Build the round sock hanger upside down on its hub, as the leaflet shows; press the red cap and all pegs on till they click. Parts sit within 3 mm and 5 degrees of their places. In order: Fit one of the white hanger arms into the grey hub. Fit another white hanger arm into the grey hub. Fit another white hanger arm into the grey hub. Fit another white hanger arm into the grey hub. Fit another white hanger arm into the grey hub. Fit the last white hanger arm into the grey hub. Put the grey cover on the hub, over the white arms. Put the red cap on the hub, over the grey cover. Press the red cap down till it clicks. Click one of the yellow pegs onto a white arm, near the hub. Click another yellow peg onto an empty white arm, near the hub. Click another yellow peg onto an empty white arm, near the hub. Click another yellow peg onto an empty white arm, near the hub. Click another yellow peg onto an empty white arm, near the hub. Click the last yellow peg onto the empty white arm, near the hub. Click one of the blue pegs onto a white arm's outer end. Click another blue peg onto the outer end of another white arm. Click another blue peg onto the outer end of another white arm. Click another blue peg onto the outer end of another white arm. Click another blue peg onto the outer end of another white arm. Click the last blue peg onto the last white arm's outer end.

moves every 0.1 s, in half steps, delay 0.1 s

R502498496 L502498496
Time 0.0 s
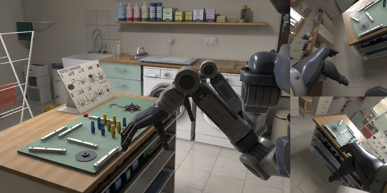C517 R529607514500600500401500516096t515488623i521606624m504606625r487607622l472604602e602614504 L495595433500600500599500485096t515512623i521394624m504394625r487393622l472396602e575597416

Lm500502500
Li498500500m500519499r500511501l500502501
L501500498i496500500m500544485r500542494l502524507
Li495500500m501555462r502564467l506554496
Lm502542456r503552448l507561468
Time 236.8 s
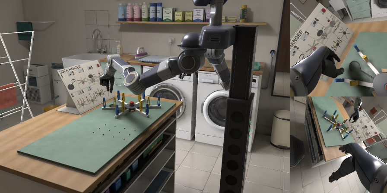C517 R574609710500600500405500468096t515488623i521606624m504606625r487607622l472604602e630610676 L442619672500600500553500415013t515473625i515434626m507456574r490460566l479461560e485585576

B501452500
B501460500
B501469500
B500480500
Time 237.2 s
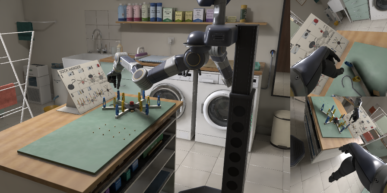C517 R583609729499600499405499468096t515488623i521606624m504606625r487607622l472604602e639610696 L450619690500600500553500415013t515473625i515434626m507456574r490460566l479461560e494585595

hold
hold
hold
hold
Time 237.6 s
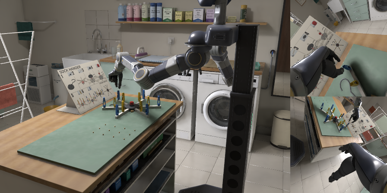C517 R584608731500600500405500468096t515488623i521606624m504606625r487607622l472604602e641610700 L451619692500600500553500415013t515473625i515434626m507456574r490460566l479461560e496585600

hold
hold
hold
hold
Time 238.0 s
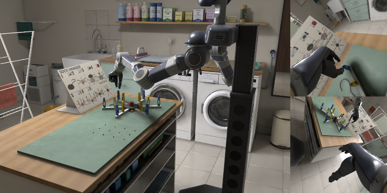C517 R584609731500600500405499468096t515488623i521606624m504606625r487607622l472604602e641610700 L452619693500600500553500415013t515473625i515434626m507456574r490460566l479461560e496585600

hold
hold
L502504496
L502510496500498500500
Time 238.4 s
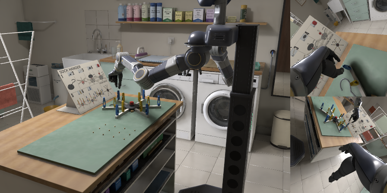C517 R584609731500600500405500468096t515488623i521606624m504606625r487607622l472604602e641610700 L452620692500600500553500415013t515473625i515434626m507456574r490460566l479461560e496585600

L502522496
L502532496500498500500
L500536496
L500534496t500495500i500504500
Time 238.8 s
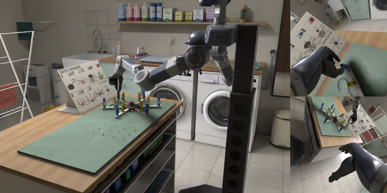C517 R584609731500600500405500468096t515488623i521606624m504606625r487607622l472604602e641610700 L452626692500600500554500416013t515473625i515434626m507456574r490460566l479461560e497588600

L502526496t500494500i500505500
L502514496i500505500
L502504496t500495500i500506500
Lt500495500i501506500
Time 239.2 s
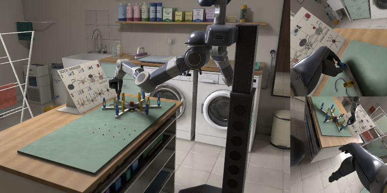C517 R584609731500600500405500468096t515488623i521606624m504606625r487607622l472604602e641610700 L452630692500600500554500416004t515467625i515439626m507456574r490460566l479461560e498590599

Lt500495500i501506500
Lt500498499i501504499
Lt500493497i501508497m500500499r500500499l500500499
Lt501489496i502512495m500500497r500500497l500500497
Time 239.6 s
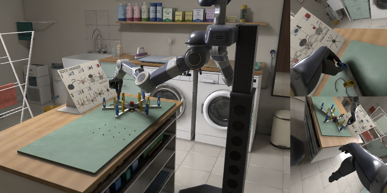C517 R584609731500600500405500468096t515488623i521606624m504606625r487607622l472604602e641610700 L452630692500600500554500416003t515466625i516441626m507456574r490460566l479461560e498590599

Lt501488496
Lm500500497r500500497
L503496499m500500497r500500497l501499498
Lm500500497l501499498
L503498499500502500500m500500497r500500497l501499498
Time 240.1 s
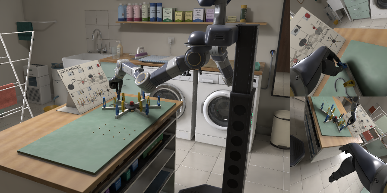C517 R584609731500600500405500468096t515488623i521606624m504606625r487607622l472604602e641610700 L452630692500600500554500416001t515465624i516442625m507456570r490460561l479460556e498590599

Lm500500497r500500497l500500498
hold
L502500496m500500497r500499498l500500498
L502502496
